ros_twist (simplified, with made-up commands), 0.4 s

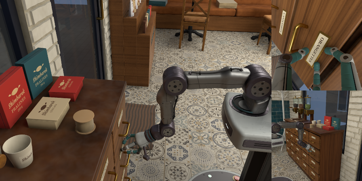R 546 31 635, 80 5 -60, 60 -7 80, 41, tips 0 -27 123, 23 13 123, -24 14 123. Camera 393 820 1447, 11 -84 -53, -99 -13 0

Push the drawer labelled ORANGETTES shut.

twist: {linear: {x: -0.108, y: -0.002, z: -0.021}, angular: {x: -0.08, y: 0.32, z: 0.07}}
gripper: {position: 0.119}
thumb: {thumb_x: 0.000, thumb_y: -0.098, thumb_z: 0.001}
index: {index_x: 0.101, index_y: 0.058, index_z: -0.034}
middle: {middle_x: -0.098, middle_y: 0.054, middle_z: -0.027}
